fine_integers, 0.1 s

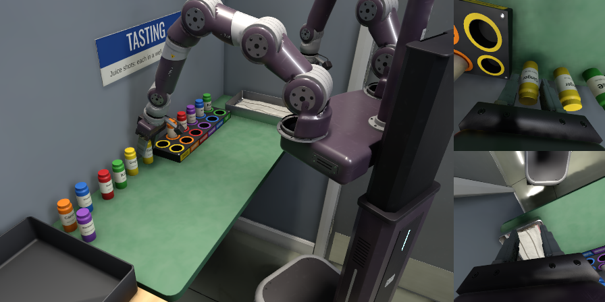R 361 -163 150, 0 0 -100, -17 98 0, 44. L 499 427 58, 31 15 -94, -42 91 1, 44. Base. Camera -466 854 706, 66 -52 -54, -61 -79 2
36114,-16260,14973,2756,-31283,3,4440,49943,42736,5780,-5934,27300,1176,4424,0,0,0

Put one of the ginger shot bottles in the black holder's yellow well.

36100,-16274,14976,2756,-31286,1,4440,49972,42740,5666,-5920,27286,1182,4424,-8,-8,4
